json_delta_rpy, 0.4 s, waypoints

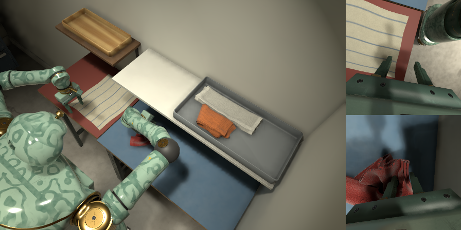R 586 -43 824, 50 -13 -86, 87 0 50, 33. L 409 306 880, -2 -16 -99, -100 2 1, 60. Base. Camera 96 -479 1960, 45 29 -84, 60 -80 5

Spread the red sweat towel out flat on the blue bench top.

{"right": {"position": {"x": -10.8, "y": -6.6, "z": 21.2}, "rotation": {"roll": 0.0, "pitch": 0.9, "yaw": 0.0}, "grip": 0.35}, "left": {"position": {"x": 0.2, "y": -0.1, "z": 0.0}}}
